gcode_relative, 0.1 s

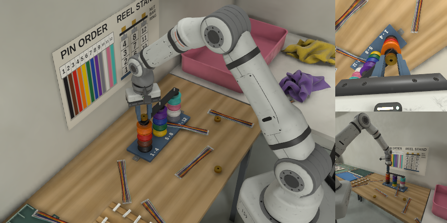R 324 -500 952, 0 0 -100, 100 -6 0, 26. Base. Camera 627 495 1896, -27 -70 -66, -93 36 1

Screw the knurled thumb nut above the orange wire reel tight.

G91 G1 X0.0 Y0.0 Z0.0 A0.0 B0.0 C-5.7 S19.2
